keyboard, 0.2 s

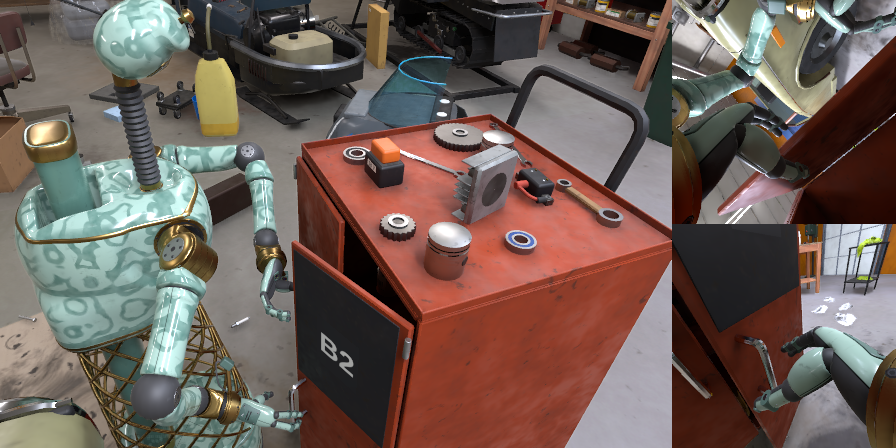R -95 939 606, 50 61 61, 77 0 -63, 73, tips 13 -5 104, 17 80 107, 3 83 106. L -63 688 664, 80 0 -60, 60 0 80, 56, tips 13 -5 105, 18 -74 106, 4 -73 105. Camera 1502, 1 59 81, 100 -2 0

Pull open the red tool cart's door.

R> f2 s7 i2 q7 x1 L> d1 s1
